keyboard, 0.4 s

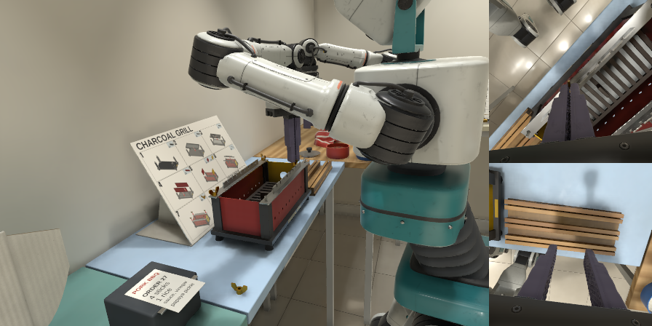R 217 221 1175, 0 100 0, 45 0 90, 41. L 113 248 854, 0 100 -1, -91 0 -42, 2. Base. Camera 1279, -2 29 96, 100 8 0

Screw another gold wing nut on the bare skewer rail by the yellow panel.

L> d42 f6 w78 e8 x2
